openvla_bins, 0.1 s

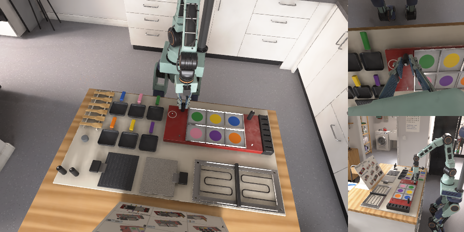R 47 -58 1023, -3 57 82, 100 -6 8, 20. Base. Camera 892, 4 -57 -82

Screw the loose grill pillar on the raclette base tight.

128 128 128 128 132 134 20 128 128 128
